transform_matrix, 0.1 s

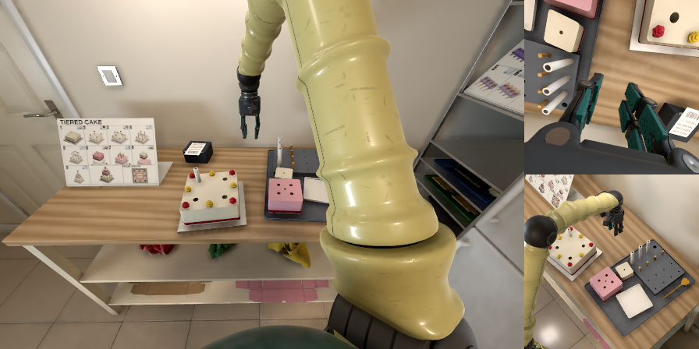R 773 -491 224, 0 0 -100, 66 76 0, 37. Base. Head -37 38. Camera 119 -53 616, 62 -48 -62, -61 -80 0
matrix: -0.755 0.655 0.001 0.773 0.655 0.755 0.005 -0.491 0.002 0.004 -1.000 0.224; gripper: 0.037
base: 0.000 0.000 0.000
head: -0.651 0.668

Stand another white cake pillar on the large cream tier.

matrix: -0.755 0.656 0.003 0.775 0.656 0.755 0.000 -0.545 -0.003 0.002 -1.000 0.218
base: 0.000 0.000 -0.001
head: -0.649 0.668
